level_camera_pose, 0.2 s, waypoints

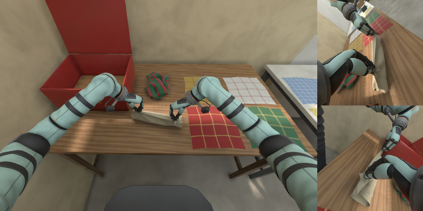R 79 503 328, -4 98 -20, -98 0 18, 0, tips 14 37 105, 17 47 105, 4 41 106. L -101 495 367, -1 100 -1, -96 -1 -28, 0, tips 12 -41 103, 17 -47 105, 4 -41 106. Base. Head 0 46. Camera 1397, 0 78 63, 100 0 0
R520626332496598480402500518000t500500500i500500500m500500500 L475624342499600499404499472000t500500500i500500500m500500500 B500500500 E500500

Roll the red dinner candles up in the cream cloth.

R521626336496598479402500518000t502529486i499484493m500489494 L475624345499600503406500466000t504477488i499516493m501510494
